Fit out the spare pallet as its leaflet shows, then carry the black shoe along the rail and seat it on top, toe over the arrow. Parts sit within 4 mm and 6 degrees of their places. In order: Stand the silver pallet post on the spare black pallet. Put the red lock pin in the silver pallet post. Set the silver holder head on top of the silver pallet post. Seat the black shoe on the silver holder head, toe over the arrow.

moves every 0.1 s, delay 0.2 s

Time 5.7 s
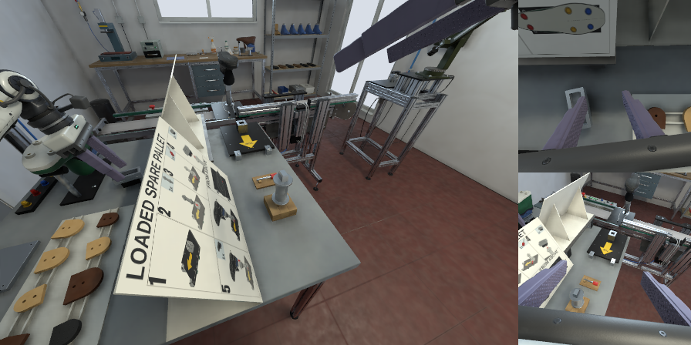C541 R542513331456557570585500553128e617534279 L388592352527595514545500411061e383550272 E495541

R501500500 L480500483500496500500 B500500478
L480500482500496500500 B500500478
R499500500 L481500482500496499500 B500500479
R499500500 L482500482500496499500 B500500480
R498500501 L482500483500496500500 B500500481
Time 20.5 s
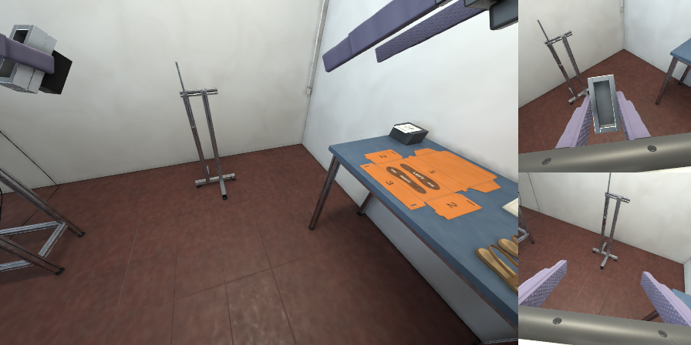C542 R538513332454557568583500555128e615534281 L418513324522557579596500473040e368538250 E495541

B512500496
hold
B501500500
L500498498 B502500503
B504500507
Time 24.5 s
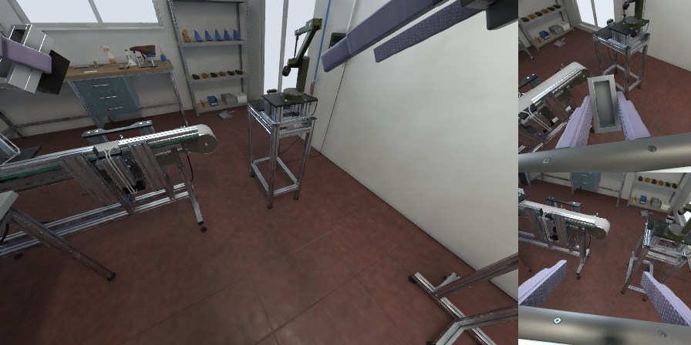C541 R538513332454557568583500555128e611534288 L418513323522557579596500473040e366538248 E495541

R499500500 B544504586
B543503585
B543503584
B543503584
B543503583
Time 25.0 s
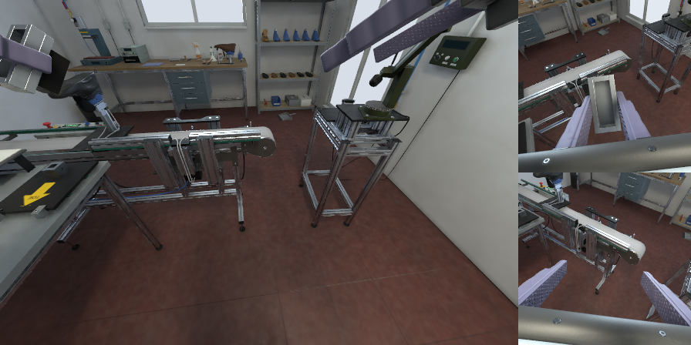C541 R537513332454557568583500556128e611534288 L418513323522557579596500473040e366538248 E495541

B543503582
B542503580
B541503579
B540503578
B539503576
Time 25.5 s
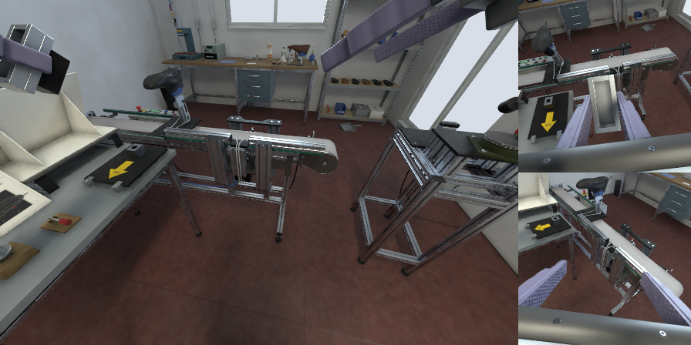C541 R537513332454557568583500555128e614534282 L418513323522557579596500473040e368538250 E495541

B538503574
B537502572
B536502570
B535502568
B534502566
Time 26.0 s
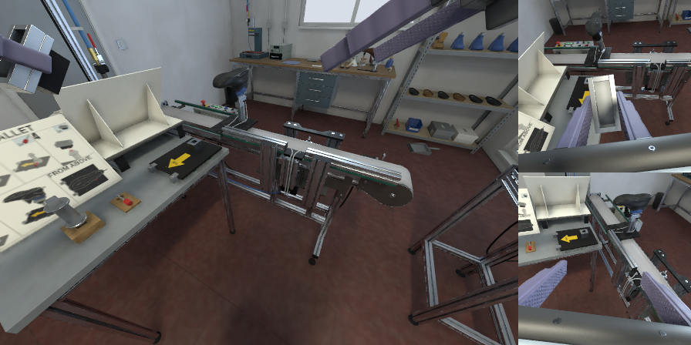C541 R537513332454557568583500555128e614534282 L418513323522557579596500473040e368538250 E495541

B533502563
B531502560
B530502557
R501499499 B528501555
B527501552
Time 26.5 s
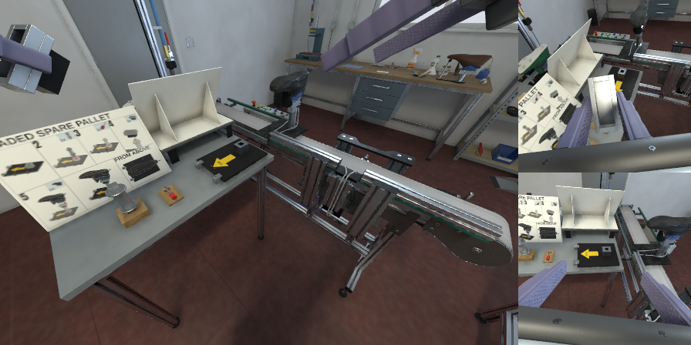C541 R537513332454557568583500555128e612534286 L418513323522557579596500473040e367538249 E495541

B525501549
B523501546
R500500499 L500499500 B522501542
B520501539
B519501536
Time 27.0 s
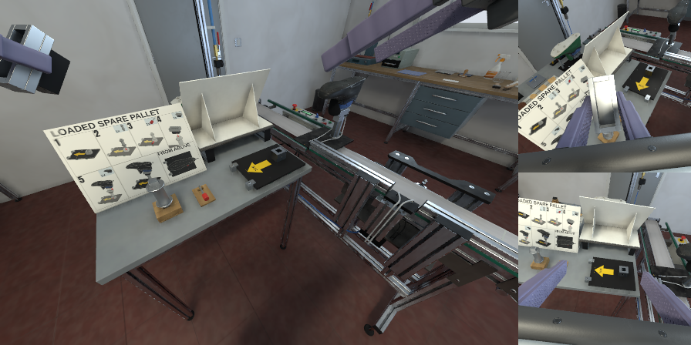C541 R538513332455557568583500555128e614534282 L418513323522557579596500473040e368538250 E495541

B517500532
B515500528
L501499500 B513500525
B511500522
B509500518
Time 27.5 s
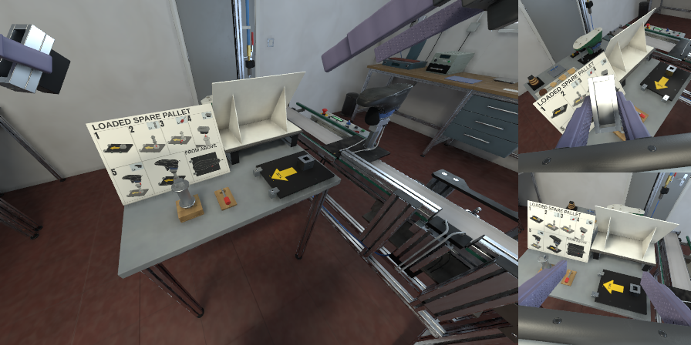C541 R538513332455557568583500555128e613534284 L418513324522557579596500473040e367538250 E495541

R501500499 L501499500 B507500514
B505500510
B503500507
B502500503
hold
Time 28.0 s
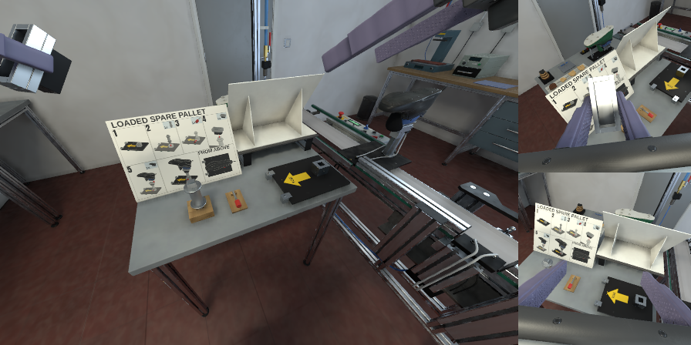C541 R538513332455557568583500555128e614534282 L418513324522557579596500473040e368538250 E495541

hold
hold
hold
hold
R493507500
R485516500500500500494
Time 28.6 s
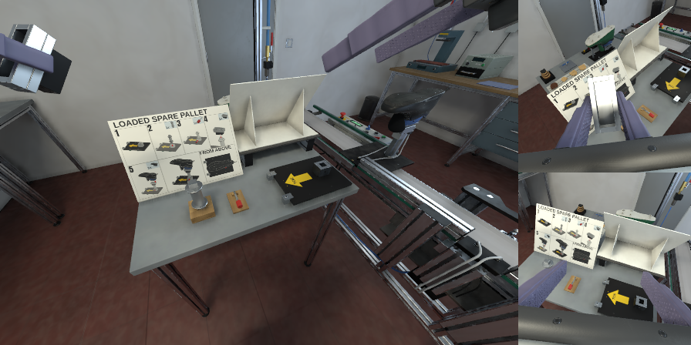C541 R538513332454557568583500555128e614534282 L418513324522557579596500473040e368538250 E495541

R476525501
R470532501500500500489
R466536501
R465537501500500500485
R465537501
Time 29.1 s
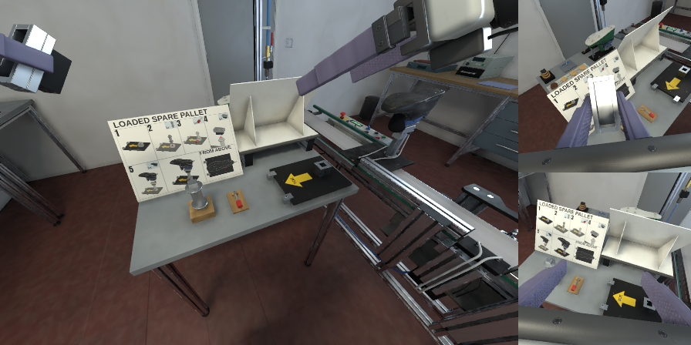C541 R528524333455557568583500555128e612538285 L418513324522557579596500473040e368538250 E495541

R465537501499499500480
R465537501
R465537501500500500488
R464537501
R465537500500499500496
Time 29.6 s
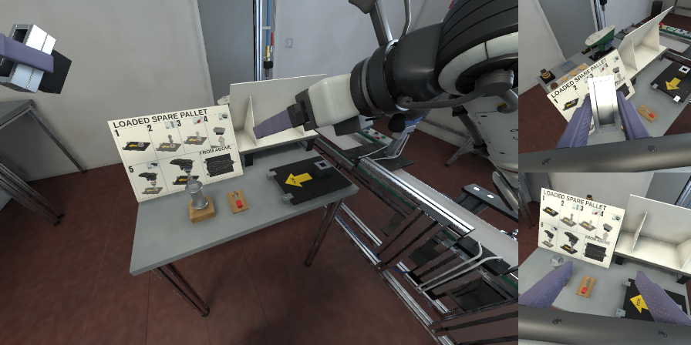C541 R509544334455558568583500555108e602547292 L418513324522557579596500473040e368538250 E495541

R465537501
R465537501500500500495
R465537501
R465536501500500500496
R466537501
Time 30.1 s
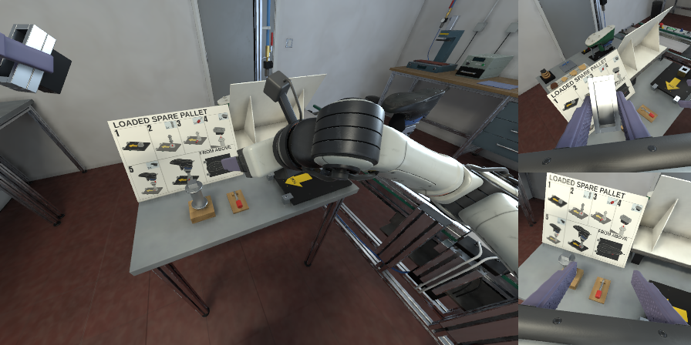C541 R489565334455558568583500556094e587558298 L418513324522557579596500473040e368538250 E495541

R465537501499500500495
R465537501
R465537502500499500496
R467536502
R469533501
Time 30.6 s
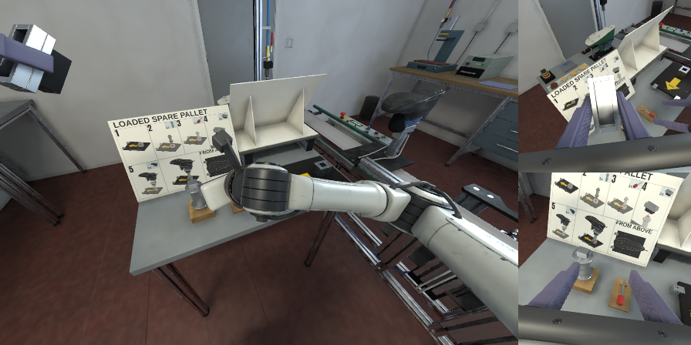C541 R469586335455559567583500555085e570569299 L418513324522557579596500473040e368538250 E495541

R476526501e481508497
R484518501e489499501
R493508501e495496502
hold
hold
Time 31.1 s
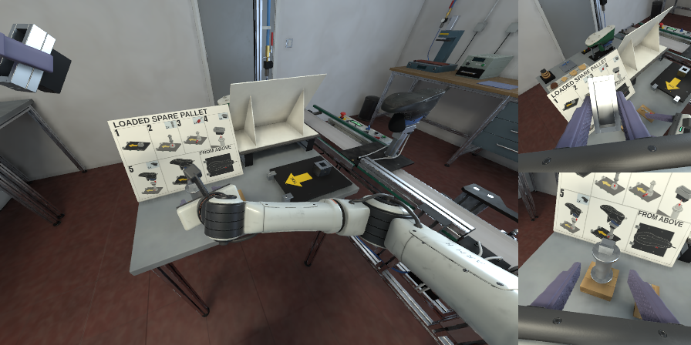C541 R454602336455559567583499556081e558574297 L418513324522557579596500473040e368537251 E495541

hold
R496505506
R492510512499500501500
R490514516e494499500
R490515518
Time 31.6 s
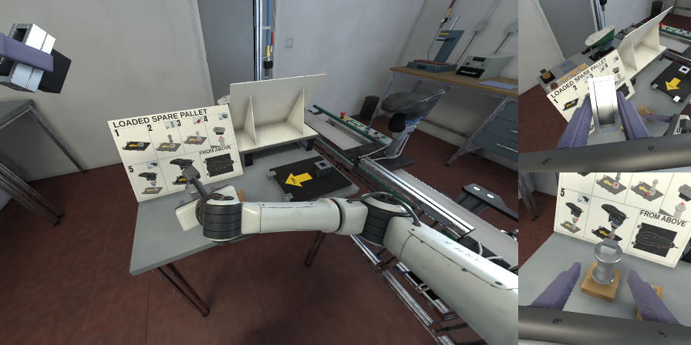C541 R452604338455559567583500556081e557574297 L418513324522557579596500473040e368537251 E495541

R491513516
R492511512
R493510510
R493509510e492498500
R494508510e493497501
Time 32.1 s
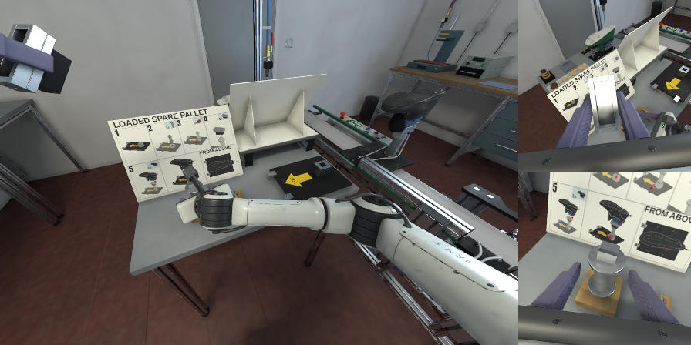C541 R448611346455559567583501556081e553574297 L418513324522557579596500473040e368538250 E495541

R495506508
R497504504
hold
hold
hold
